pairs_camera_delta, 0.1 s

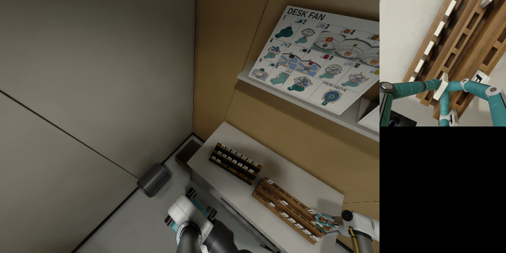R 789 596 777, 1 55 83, 67 -62 41, 4, tips 0 -10 198, 4 6 198, -4 6 197. Base. Camera 1127, -1 -56 -83

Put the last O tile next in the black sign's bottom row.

position x=-44 y=-42 z=+2 rotation rx=-0.2 ry=-0.5 rz=-0.6 grip=+24 thumb thumb_x=+0 thumb_y=+23 thumb_z=-10 index index_x=-25 index_y=-18 index_z=-14 middle middle_x=+23 middle_y=-17 middle_z=-14 | base forward=+0 left=+0 turn_left=+0.0
